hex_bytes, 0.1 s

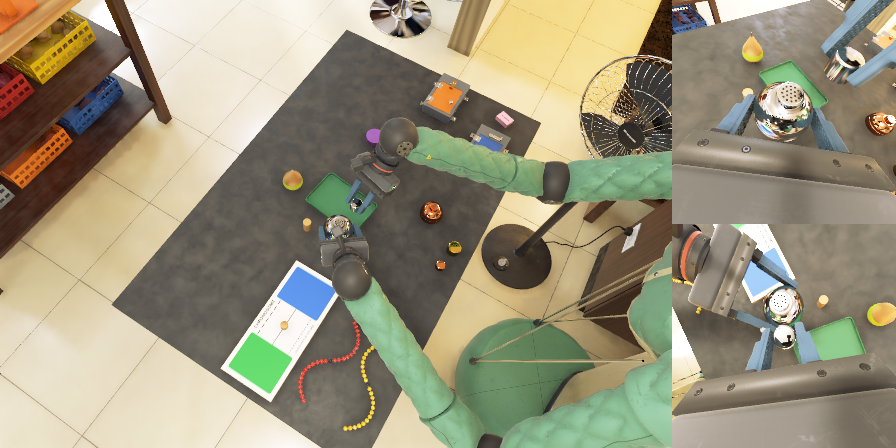R 102 1049 563, -39 85 -36, -68 0 73, 31. L 62 1114 521, -11 54 83, 99 0 13, 77. Camera 1246, 4 90 43, 100 -5 0

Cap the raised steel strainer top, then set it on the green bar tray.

81A80080E800800800FFF80080080080080080064A
